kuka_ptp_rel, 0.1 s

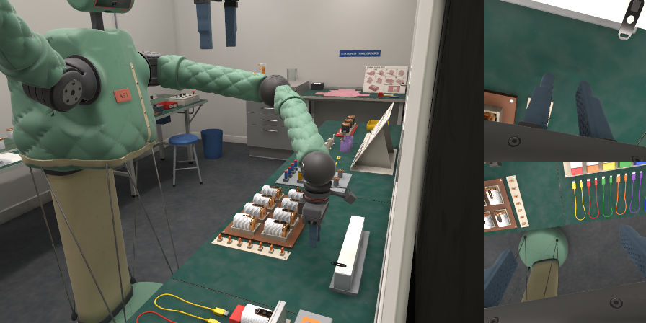R joints -19 132 31 105 129 -85 32, 676 -401 615, 0 0 -100, 0 -100 0, 110. L joints 83 3 -102 69 -93 76 -117, 841 -196 92, 0 0 -100, -7 -100 0, 25. Torso joints 738. Camera 958 -1064 624, -33 89 -33, 94 34 -3

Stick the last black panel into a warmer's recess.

L: PTP_REL {A1 -0.25, A2 -1.97, A3 0.34, A4 -3.83, A5 0.43, A6 0.30, A7 -1.92}
